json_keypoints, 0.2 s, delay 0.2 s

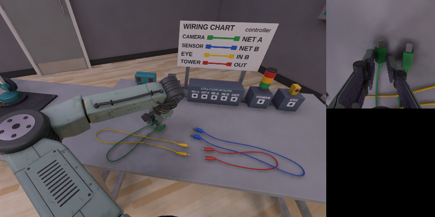R 701 86 24, 30 31 -90, -63 -65 -43, 21. Base. Camera 240 6 505, 76 6 -65, 8 -100 0
{"arm": {"points": [665.7, 49.5, 133.0, 714.1, 99.7, 33.2, 688.4, 73.0, 15.7]}, "base": [0.0, 0.0, 0.000]}

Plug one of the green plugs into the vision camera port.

{"arm": {"points": [666.6, 50.4, 131.0, 713.1, 98.8, 30.0, 691.2, 76.0, 15.0]}, "base": [0.0, -0.1, 0.000]}
